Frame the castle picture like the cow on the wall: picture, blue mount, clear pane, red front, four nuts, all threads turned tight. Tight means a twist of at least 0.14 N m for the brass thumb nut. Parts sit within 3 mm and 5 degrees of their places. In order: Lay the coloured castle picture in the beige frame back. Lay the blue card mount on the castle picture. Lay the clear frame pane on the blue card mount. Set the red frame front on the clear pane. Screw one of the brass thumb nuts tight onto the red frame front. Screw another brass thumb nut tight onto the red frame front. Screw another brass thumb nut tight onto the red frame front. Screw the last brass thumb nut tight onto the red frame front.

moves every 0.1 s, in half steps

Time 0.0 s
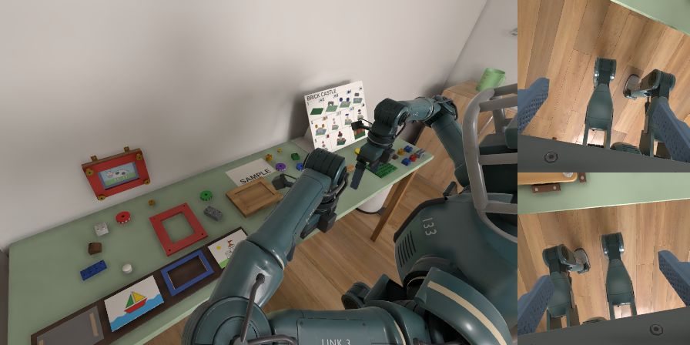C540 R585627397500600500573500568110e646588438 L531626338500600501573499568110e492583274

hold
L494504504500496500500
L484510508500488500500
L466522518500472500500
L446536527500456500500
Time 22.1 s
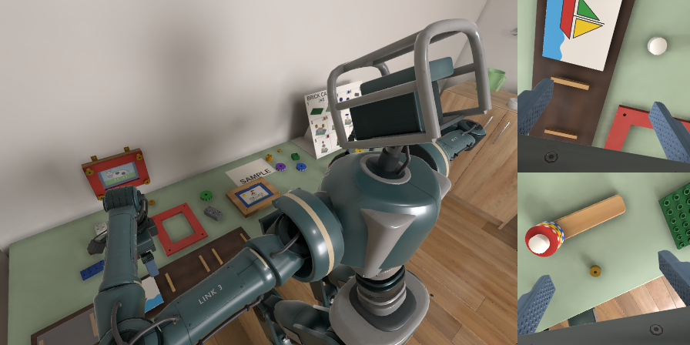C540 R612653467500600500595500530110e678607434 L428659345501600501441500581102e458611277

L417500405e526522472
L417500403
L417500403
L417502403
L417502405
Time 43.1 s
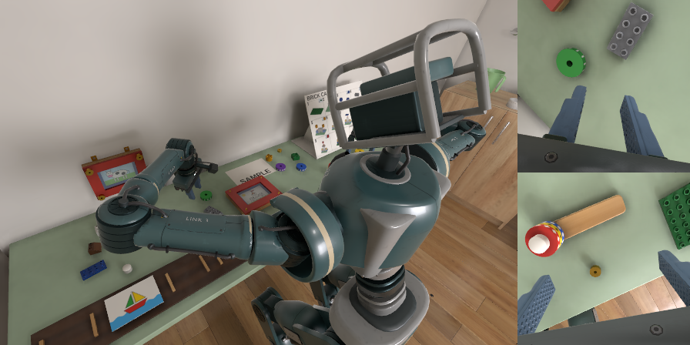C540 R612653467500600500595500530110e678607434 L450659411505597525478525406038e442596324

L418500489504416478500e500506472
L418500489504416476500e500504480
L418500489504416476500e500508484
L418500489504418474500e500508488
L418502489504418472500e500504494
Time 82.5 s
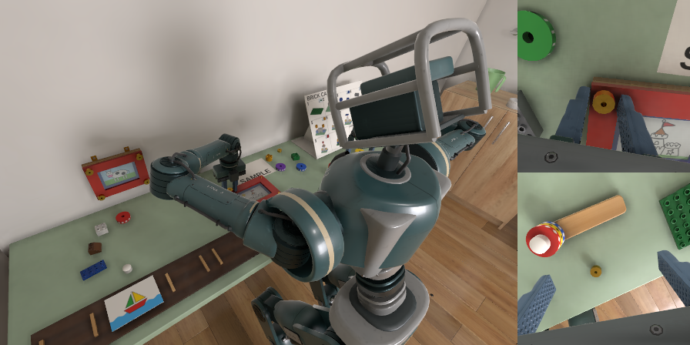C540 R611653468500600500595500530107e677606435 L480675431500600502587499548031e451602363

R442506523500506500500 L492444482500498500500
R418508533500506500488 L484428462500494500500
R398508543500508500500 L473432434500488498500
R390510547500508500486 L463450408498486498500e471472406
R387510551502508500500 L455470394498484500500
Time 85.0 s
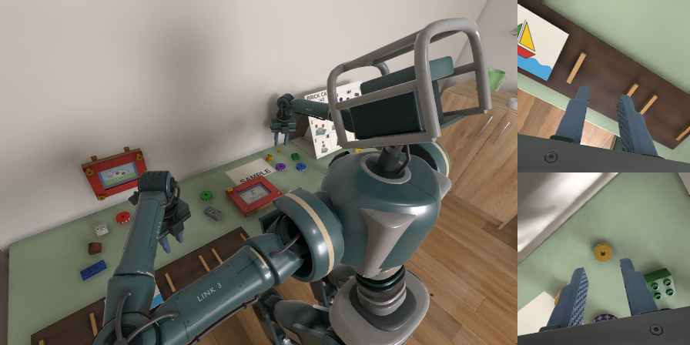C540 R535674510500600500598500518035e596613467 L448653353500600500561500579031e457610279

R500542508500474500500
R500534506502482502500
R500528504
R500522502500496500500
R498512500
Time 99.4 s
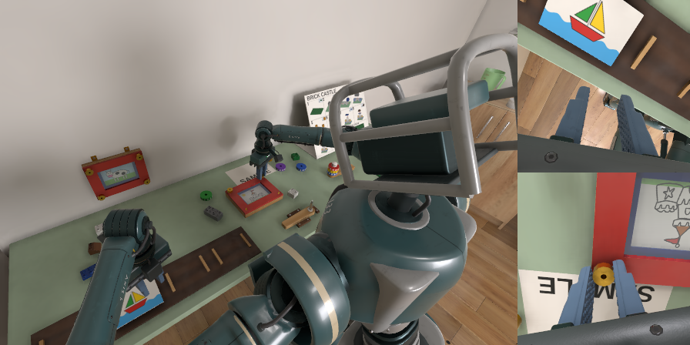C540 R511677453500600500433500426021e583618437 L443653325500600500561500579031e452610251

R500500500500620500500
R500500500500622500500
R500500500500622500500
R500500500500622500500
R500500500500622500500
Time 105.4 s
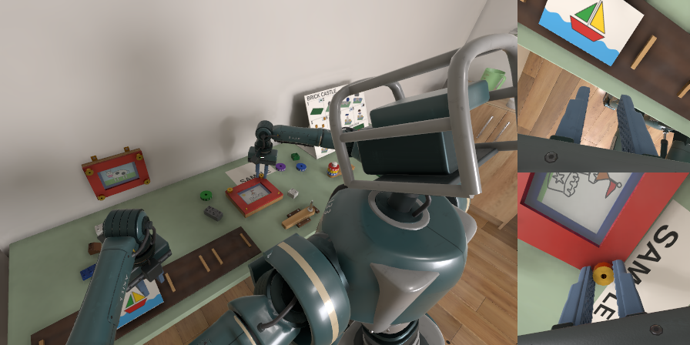C540 R511677453500600500404500528021e583620436 L443653325500600500561500579031e452610251

R500502500500620500500
R500502500500620500500
R500502500500616500500
R500502500500598500500
R500502500500566500510
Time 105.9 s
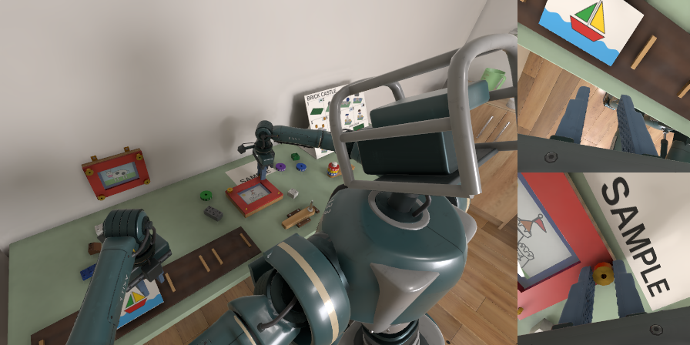C540 R511677453500600500471500596021e583622436 L443653325500600500561500579031e452610251

R500502500500514500507
R500502500500462500500
R500498500500418500500
R500498500500392500500
R500500500500382500500
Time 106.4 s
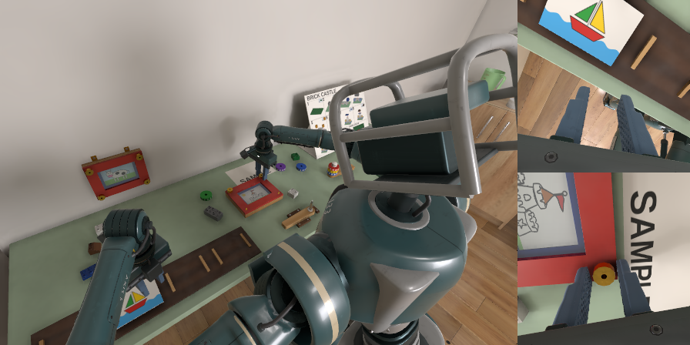C540 R511677453501600500424500565028e583621436 L443653325500600500561500579031e452610251

R500500500500380500500
R500498500500378500500
R500500500498380500500
R500500500498380500500
R500500500500380500500
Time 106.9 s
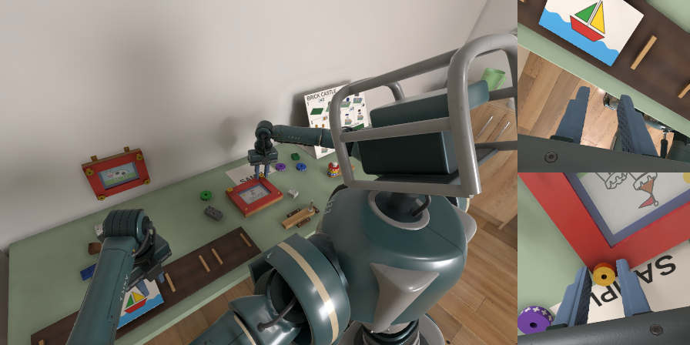C540 R511677453501600500409500459028e583619436 L443653325500600500561500579031e452610251

R500500500500378500500
R500500500500380500500
R498500500500380502500
R500500500500380500500
R500500500500380500500
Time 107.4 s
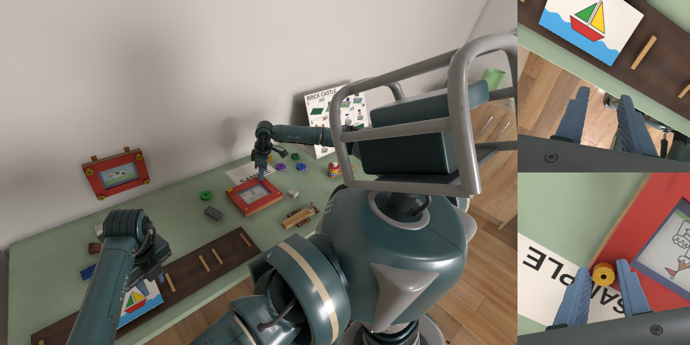C540 R511677453501600500497500400028e583618437 L443653325500600500561500579031e452610251

R500500500500378500500
R500500502500380500500
R500500500500380500500
R500500500498380500500
R500500500500380500500
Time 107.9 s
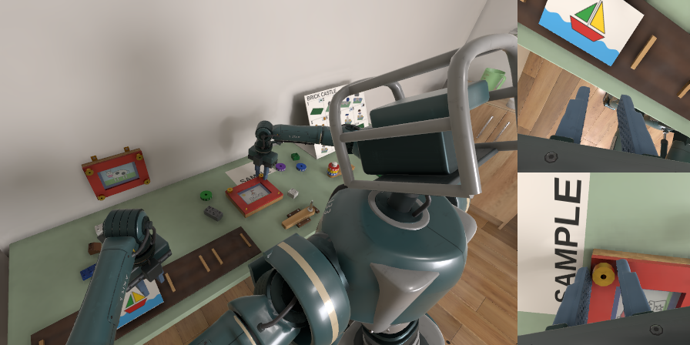C540 R511677453501600500588499453028e583616437 L443653325500600500561500579031e452610251

R500500500500380500500
R500500500500380500500
R500500500500378500500
R500500500500384500500
R500500500500404500500
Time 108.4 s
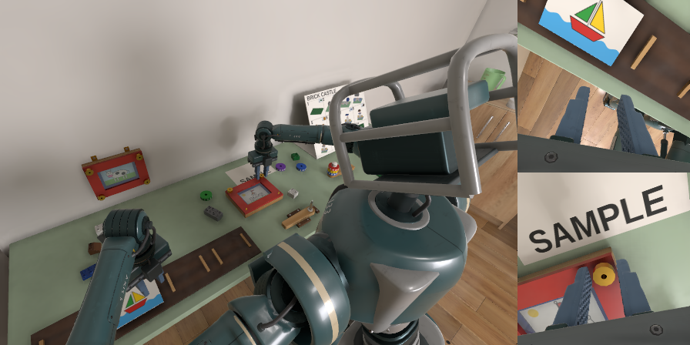C540 R510677453500600500583500556028e583616437 L443653325500600500561500579031e452610251

R500500500500432500500
R500500500500464500500
hold
R500500500500498500500
hold
hold
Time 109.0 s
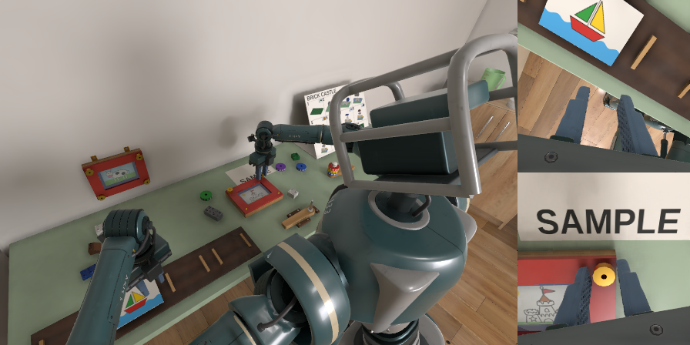C540 R510677453500600500567500574028e583615437 L443653325500600500561500579031e452610251

R500500500500526498490
R500500500500554498500
R500500500500584500500
R500500500500608502500
R500500500500618500500
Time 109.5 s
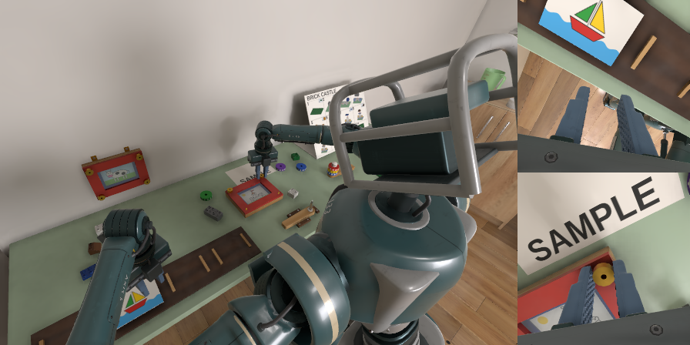C540 R511677453500600500597500525021e583616437 L443653325500600500561500579031e452610251

R500500500500620500500
R500500500500620500500
R500500500500622500500
R500500500500622500500
R500500500500622500500
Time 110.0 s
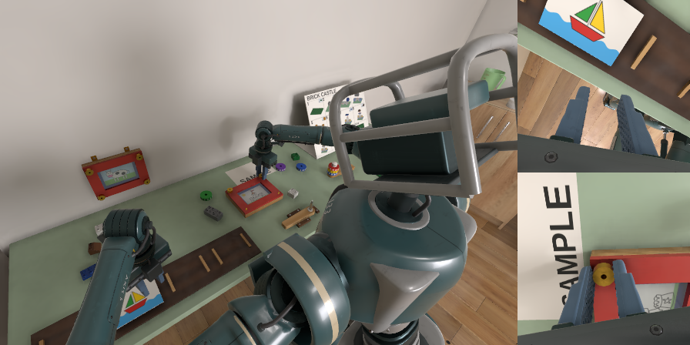C540 R511677453500600500565499424021e583617437 L443653325500600500561500579031e452610251

R500500500500620500500
R500500500500620500500
R500500500500618500500
R500500500500620500500
R500500500500620500500
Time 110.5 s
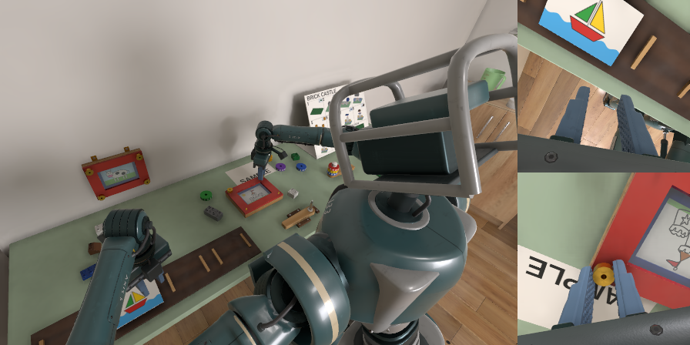C540 R511677453500600500471500404021e583618437 L443653325500600500561500579031e452610251

R500500500500622498500
R500500500500622498500
R500500500500622500500
R500500500502618500500
R500500500500620500500
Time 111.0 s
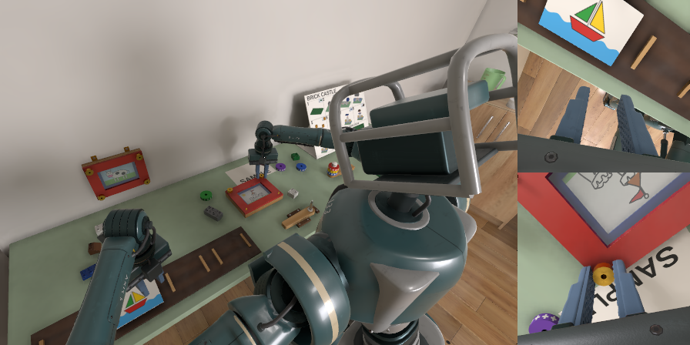C540 R511677453500600500400500495021e583620436 L443653325500600500561500579031e452610251

R500500500500620500500
R500500500500620500500
R500500500500620500500
R500500500500618500500
R500500500500594500500
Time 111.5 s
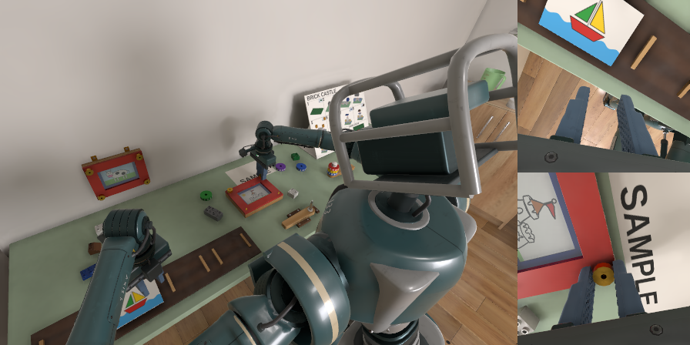C540 R510677453500600500451500587021e583622436 L443653325500600500561500579031e452610251

R500500500500564500510
R500500500500514500507
R500500500500462500500
R500500500500418500500
R500500500500392500500
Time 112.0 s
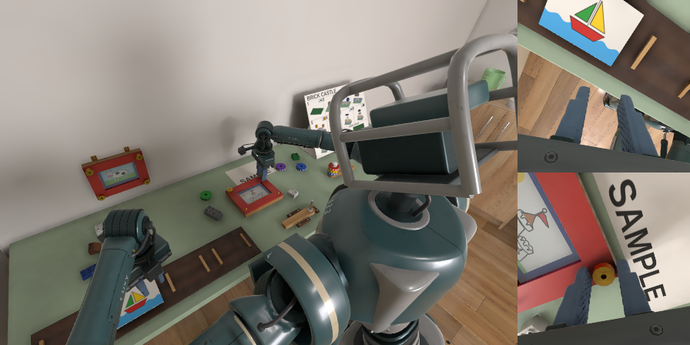C540 R510677453500600500448500585028e583622436 L443653325500600500561500579031e452610251

R500500500500382500500
R500500500500378500500
R500500500500380500500
R500500500500380500500
R500500500500380500500
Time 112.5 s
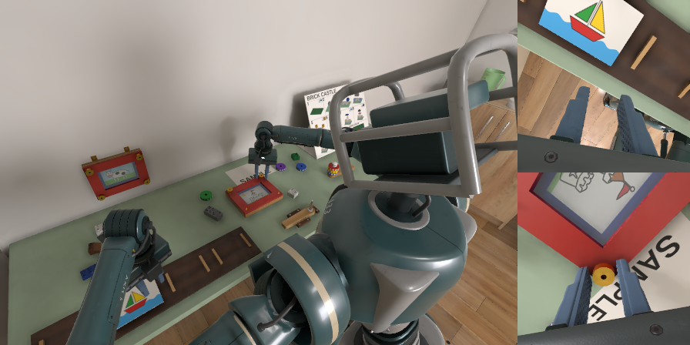C540 R510677453500600500400500491028e583620436 L443653325500600500561500579031e452610251

R500500500500380500500
R500500500500380500500
R500500500500378500500
R500500500500378500500
R500500500500380500500
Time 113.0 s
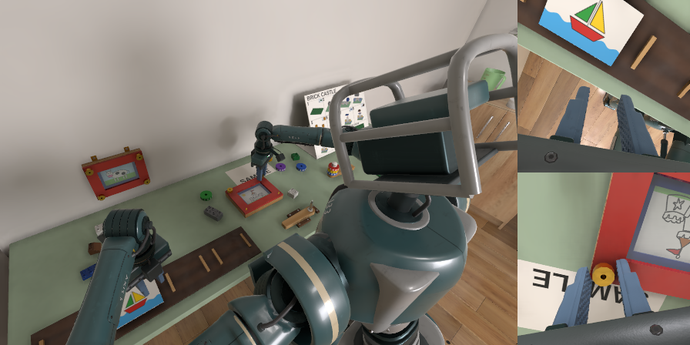C540 R511677453501600500464500407028e583618437 L443653325500600500561500579031e452610251

R500500500500380500500
R500500500500378500500
R500500500500380500500
R500500500498382500500
R500500500498380500500
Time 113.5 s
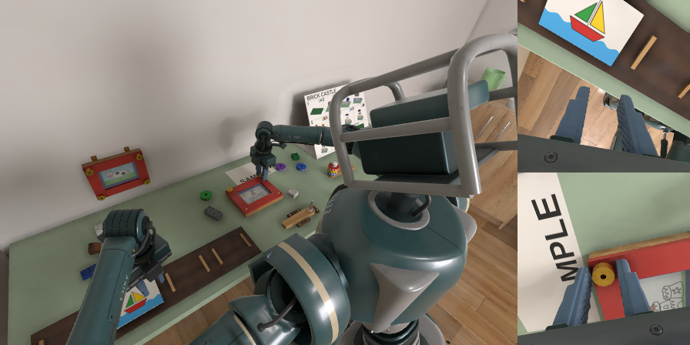C540 R511677453500600500567500426028e583617437 L443653325500600500561500579031e452610251

R500500502500378500500
R500500502500380500500
R500500500500378500500
R500500498500380500500
R500500500500384500500
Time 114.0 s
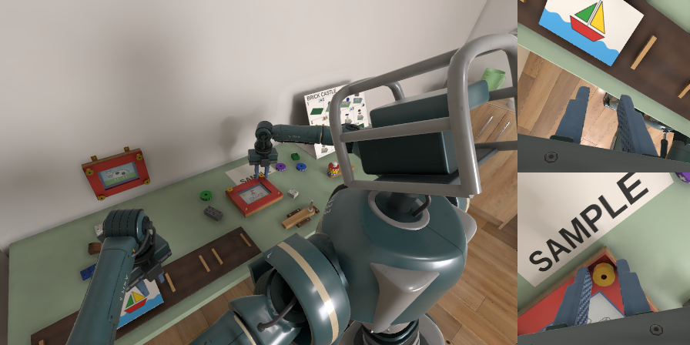C540 R510677453500600500596500529028e583616437 L443653325500600500561500579031e452610251

R500500500500404500500
R500500500500430500500
R500500500500462500500
hold
hold
